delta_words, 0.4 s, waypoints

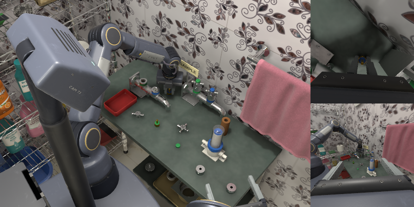R 200 829 438, -18 7 98, 98 -6 18, 110. L 60 1098 1048, 1 99 12, 99 0 -14, 21. Base. Camera 1123, 0 75 66, 100 0 0

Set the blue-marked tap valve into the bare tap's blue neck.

R right 0 tipaway 0 L left 20 up 79 near 15 cw 4 close 3 B500500500
